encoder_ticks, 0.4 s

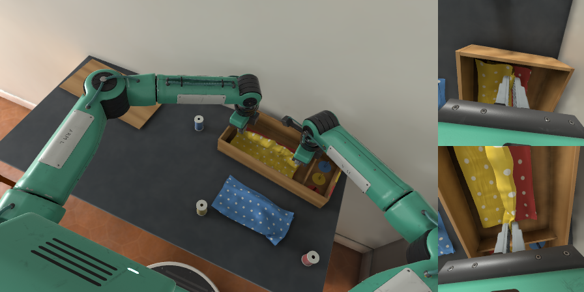R joints 98 42 -105 92 -88 78 -31, 652 -240 913, 7 -1 -100, 99 -15 7, 6. L joints 93 9 -98 70 91 -81 -39, 688 -24 918, 9 -2 -100, 98 -17 9, 8. Torso joints 587. Base. Camera 134 -127 1706, 49 16 -85, 38 -92 5
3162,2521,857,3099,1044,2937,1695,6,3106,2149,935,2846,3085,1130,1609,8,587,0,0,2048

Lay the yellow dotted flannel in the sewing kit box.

3125,2500,848,3045,1004,2886,1674,4,3078,2119,913,2775,3059,1182,1575,7,587,0,0,2048
